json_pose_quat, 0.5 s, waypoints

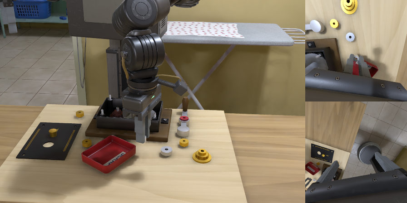R 457 -192 1138, 1 1 -100, -73 -68 -1, 110. L 654 267 950, -1 -1 -100, 99 -16 -1, 16. Base. Camera 1326 458 1390, -87 -22 -45, -25 97 1
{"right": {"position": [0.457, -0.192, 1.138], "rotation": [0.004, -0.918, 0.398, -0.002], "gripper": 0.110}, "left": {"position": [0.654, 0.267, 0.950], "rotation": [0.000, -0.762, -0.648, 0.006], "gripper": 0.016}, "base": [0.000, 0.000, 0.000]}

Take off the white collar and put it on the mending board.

{"left": {"position": [0.684, 0.292, 0.905], "rotation": [0.001, -0.721, -0.693, 0.002], "gripper": 0.000}}
